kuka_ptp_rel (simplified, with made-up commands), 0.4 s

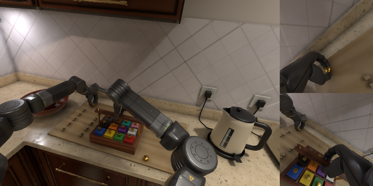R joints 100 21 -75 90 64 -86 68, 557 -9 154, 2 13 -99, 100 3 2, 19, tips 15 28 125, 24 62 125, 6 62 125, -10 43 56, -22 42 51. L joints 93 21 -86 34 78 -57 15, 744 257 28, 0 0 -100, -100 1 0, 17, tips 15 -30 124, 24 -63 125, 6 -62 125, -10 -42 56, -22 -42 51. Torso joints 276. Base. Camera 46 -227 588, 85 20 -49, 28 -96 8

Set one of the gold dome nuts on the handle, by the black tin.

R: PTP_REL {A1 0.17, A2 0.02, A3 0.14, A4 -0.02, A5 0.16, A6 -0.18, A7 -0.09}
R: GRIP(6.0)
R: SET_thumb({thumb_x -0.2, thumb_y -16.7, thumb_z 4.3})
R: SET_index({index_x 1.0, index_y 7.6, index_z 2.7})
R: SET_middle({middle_x 0.7, middle_y 8.9, middle_z 3.8})
L: PTP_REL {A1 2.48, A2 1.35, A3 0.23, A4 3.83, A5 -1.00, A6 -3.00, A7 2.69}
L: GRIP(2.2)
